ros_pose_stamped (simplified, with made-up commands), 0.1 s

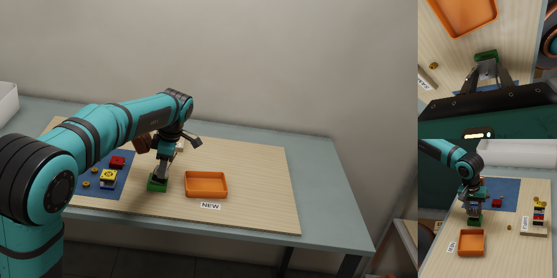R 622 -47 898, -2 8 -100, -98 -22 0, 42. Camera -322 -348 1652, 83 15 -53, 26 -96 13
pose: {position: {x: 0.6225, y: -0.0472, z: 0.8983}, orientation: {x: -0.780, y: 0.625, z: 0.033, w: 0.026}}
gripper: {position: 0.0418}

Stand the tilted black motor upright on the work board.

pose: {position: {x: 0.6208, y: -0.0418, z: 0.9012}, orientation: {x: -0.780, y: 0.625, z: -0.027, w: -0.020}}
gripper: {position: 0.0318}
